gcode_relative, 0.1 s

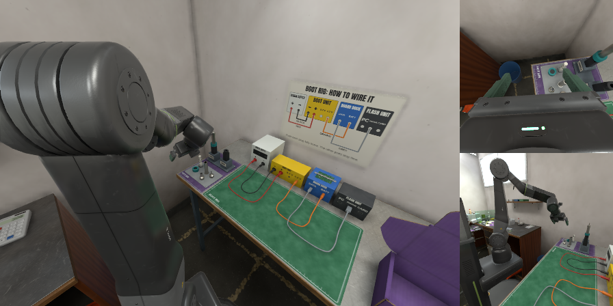R 501 -252 181, 69 3 -72, 9 -99 5, 110. Base. Head -36 34. Camera -98 -53 587, 67 -49 -56, -59 -81 0

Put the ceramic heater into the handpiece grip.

G91 G1 X-5.5 Y-24.1 Z-2.4 A0.5 B-0.4 C-2.3 S110.0
